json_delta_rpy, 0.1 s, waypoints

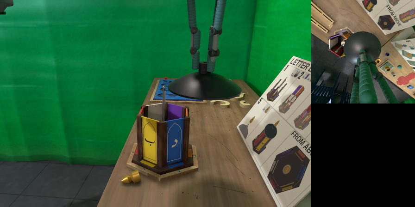R 321 -449 290, 2 1 -100, -5 -100 -1, 26. Base. Camera -200 -404 383, 93 11 -34, 12 -99 0

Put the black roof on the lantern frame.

{"arm": {"position": {"x": 34.9, "y": 44.5, "z": 0.0}, "rotation": {"roll": -0.2, "pitch": 0.1, "yaw": -0.3}, "grip": 0.00}, "base": {"forward": 0.1, "left": -0.1, "turn_left": 0.0}}
